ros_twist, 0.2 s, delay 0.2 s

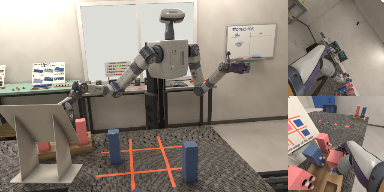R 40 -824 138, 57 -25 -79, -40 -92 0, 66, tips 15 7 125, 21 87 126, 4 88 125, -13 88 122, -28 91 109. L 507 131 361, 37 -92 16, -93 -38 -1, 96, tips 15 12 123, 21 -106 124, 4 -106 125, -13 -107 122, -28 -104 102. Base. Camera 1175 -1172 534, -75 61 -25, 64 77 -5

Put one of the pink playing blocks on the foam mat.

right_twist: {linear: {x: -0.004, y: -0.003, z: -0.002}, angular: {x: 0.00, y: 0.00, z: 0.00}}
right_gripper: {position: 0.030}
right_thumb: {thumb_x: 0.000, thumb_y: 0.023, thumb_z: 0.001}
right_index: {index_x: 0.000, index_y: -0.017, index_z: 0.001}
right_middle: {middle_x: 0.000, middle_y: -0.013, middle_z: 0.001}
right_ring: {ring_x: 0.000, ring_y: -0.015, ring_z: 0.001}
right_little: {little_x: 0.001, little_y: -0.017, little_z: 0.003}
left_twist: {linear: {x: 0.000, y: 0.000, z: 0.000}, angular: {x: 0.00, y: 0.00, z: 0.00}}
left_gripper: {position: 0.096}
left_thumb: {thumb_x: 0.000, thumb_y: 0.000, thumb_z: 0.000}
left_index: {index_x: 0.000, index_y: 0.000, index_z: 0.000}
left_middle: {middle_x: 0.000, middle_y: 0.000, middle_z: 0.000}
left_ring: {ring_x: 0.000, ring_y: 0.000, ring_z: 0.000}
left_little: {little_x: 0.000, little_y: 0.000, little_z: 0.000}
cmd_vel: {linear: {x: 0.000, y: 0.000}, angular: {z: 0.00}}
